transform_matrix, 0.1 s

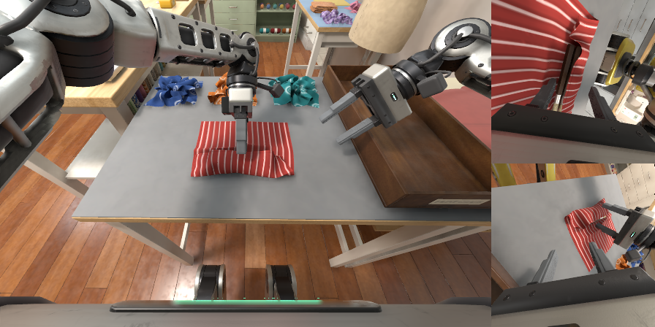R 409 -195 87, -14 70 -70, 25 71 66, 60. L 395 8 39, -70 0 -72, -72 3 70, 63. Base. Head 0 53. Camera 114 0 347, 61 0 -80, 0 -100 0
right matrix: -0.957 0.253 -0.144 0.409 0.083 0.710 0.700 -0.195 0.279 0.658 -0.700 0.087; gripper: 0.060
left matrix: -0.020 -0.716 -0.698 0.395 -1.000 0.030 -0.002 0.008 0.022 0.698 -0.716 0.039; gripper: 0.063
base: 0.000 0.000 0.000
head: 0.001 0.920

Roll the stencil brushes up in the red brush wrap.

right matrix: -0.957 0.254 -0.144 0.410 0.083 0.710 0.700 -0.195 0.280 0.657 -0.700 0.086
left matrix: -0.025 -0.821 -0.571 0.400 -1.000 0.031 0.000 0.009 0.018 0.571 -0.821 0.036; gripper: 0.073
